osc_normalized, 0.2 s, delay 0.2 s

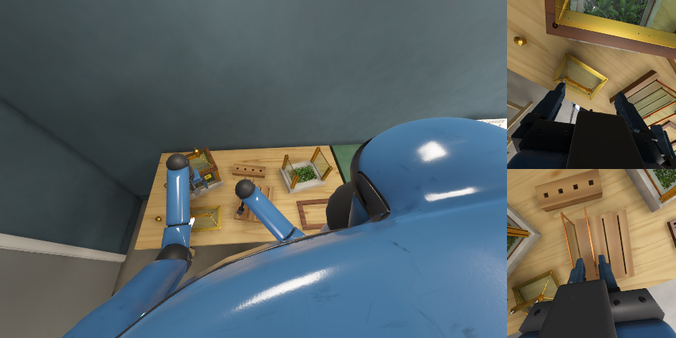R 415 -180 175, 29 -21 -93, -60 -80 0, 27. L 531 49 218, 0 0 -100, 0 -100 0, 94. Base. Camera 92 -32 957, 48 -25 -84, -46 -89 0

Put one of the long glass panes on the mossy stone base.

[0.000, -0.003, -0.179, 0.000, 0.000, 0.007, 0.43, 0.000, 0.000, 0.000, 0.000, 0.000, 0.000, -1.00, 0.000, 0.000, 0.000]
